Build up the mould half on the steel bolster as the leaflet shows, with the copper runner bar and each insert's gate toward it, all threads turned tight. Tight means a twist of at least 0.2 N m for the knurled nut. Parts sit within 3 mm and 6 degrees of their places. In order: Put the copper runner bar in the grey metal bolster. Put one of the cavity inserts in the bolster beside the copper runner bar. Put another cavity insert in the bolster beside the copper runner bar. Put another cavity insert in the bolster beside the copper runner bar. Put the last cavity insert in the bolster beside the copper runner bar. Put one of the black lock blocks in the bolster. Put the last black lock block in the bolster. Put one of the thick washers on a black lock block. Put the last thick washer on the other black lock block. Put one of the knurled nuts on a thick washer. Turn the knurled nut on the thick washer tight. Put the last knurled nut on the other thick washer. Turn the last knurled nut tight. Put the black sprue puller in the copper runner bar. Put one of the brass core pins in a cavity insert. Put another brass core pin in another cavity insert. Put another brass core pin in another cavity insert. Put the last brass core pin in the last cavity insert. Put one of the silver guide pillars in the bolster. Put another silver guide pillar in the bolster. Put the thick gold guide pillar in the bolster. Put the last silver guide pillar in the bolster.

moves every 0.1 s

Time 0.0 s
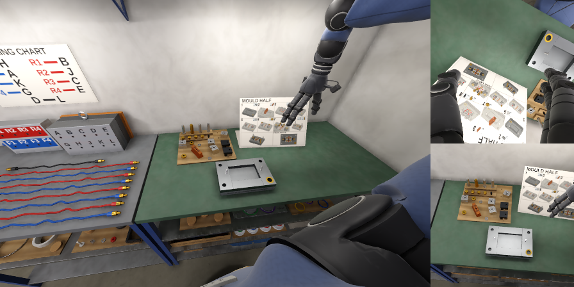C540 R598582393500600500410500456153t500408677i515590678m485590678e656477301 E473540

R499498498
R500499499
B499501500
R500499500
R501498501 B499503500
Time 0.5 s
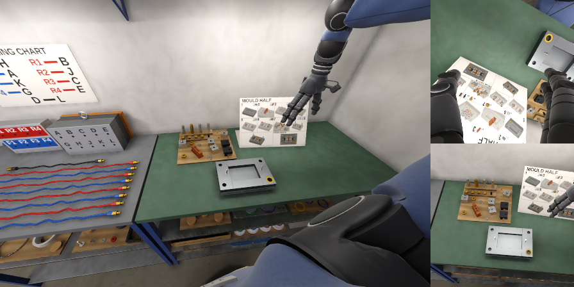C540 R599582394500600500410500456153t500408677i515590678m485590678e656477301 E473540

R502498502 B498504500
R501498503 B497504500
R502497503 B497505500
R503498504 B496506500
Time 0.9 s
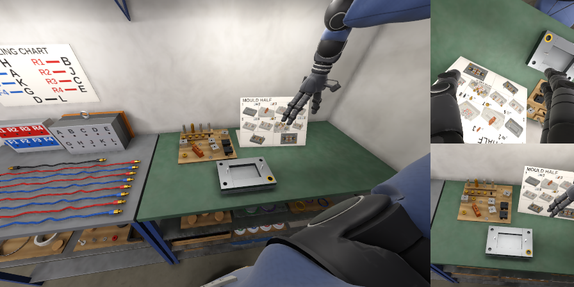C540 R600582396500600500410500456153t500408677i515590678m485590678e655477302 E473540

R503499505 B496506500
R504498506 B496507500
R504498507 B495508500
R504498506 B495508500
